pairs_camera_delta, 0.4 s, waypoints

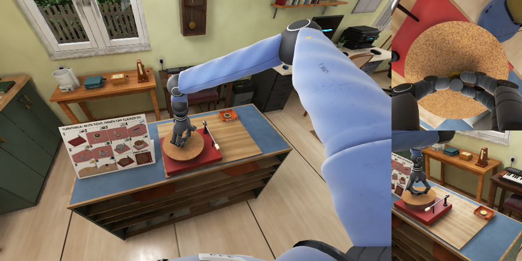R -71 63 906, 1 70 72, -57 59 -57, 19, tips 0 -24 158, 15 16 160, -15 18 160. Base. Head -7 46. Camera 1678, 0 -69 -72

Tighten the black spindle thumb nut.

position x=-3 y=-1 z=+2 rotation rx=+0.6 ry=+32.6 rz=+34.0 grip=-14 thumb thumb_x=+0 thumb_y=+10 thumb_z=-5 index index_x=+0 index_y=-9 index_z=-4 middle middle_x=+0 middle_y=-10 middle_z=-5 | base forward=+0 left=+0 turn_left=+0.0
